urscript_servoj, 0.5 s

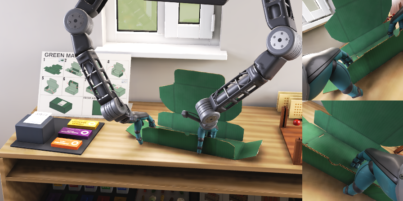R joints -37 26 -68 77 -80 -55 129, -71 -98 19, -4 12 -99, 100 -7 -5, 62, tips 15 9 125, 23 84 126, 7 87 123, -10 40 62. L joints -33 32 -77 68 -108 -61 148, -76 134 34, 20 -24 -95, -94 23 -26, 73, tips 15 -3 125, 24 -90 126, 6 -91 125, -10 -40 66. Torso joints 695. Base. Camera -1631 -410 867, 88 30 -38, 32 -95 1
servoj([-0.6404, 0.4479, -1.1813, 1.3526, -1.3917, -0.9527, 2.2593]) # right
rq_move(91) # right
set_thumb([0.015, 0.009, 0.125]) # right
set_index([0.023, 0.084, 0.126]) # right
set_middle([0.007, 0.087, 0.123]) # right
set_ring([-0.010, 0.040, 0.062]) # right
servoj([-0.5673, 0.5562, -1.3400, 1.1876, -1.8876, -1.0720, 2.5792]) # left
rq_move(62) # left
set_thumb([0.015, -0.003, 0.125]) # left
set_index([0.024, -0.090, 0.126]) # left
set_middle([0.006, -0.091, 0.125]) # left
set_ring([-0.010, -0.040, 0.066]) # left
set_torso([0.695])
set_base([0.000, 0.000, 0.0000])

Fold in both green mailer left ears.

servoj([-0.6264, 0.4363, -1.1789, 1.3202, -1.3737, -0.9214, 2.2662]) # right
rq_move(93) # right
set_thumb([0.015, 0.006, 0.124]) # right
set_index([0.023, 0.082, 0.126]) # right
set_middle([0.006, 0.083, 0.125]) # right
set_ring([-0.010, 0.041, 0.062]) # right
servoj([-0.4742, 0.6410, -1.3866, 1.2919, -1.9345, -0.8915, 2.4953]) # left
rq_move(95) # left
set_thumb([0.015, -0.009, 0.125]) # left
set_index([0.024, -0.083, 0.126]) # left
set_middle([0.006, -0.083, 0.125]) # left
set_ring([-0.010, -0.041, 0.066]) # left
set_base([0.000, 0.000, -0.0001])
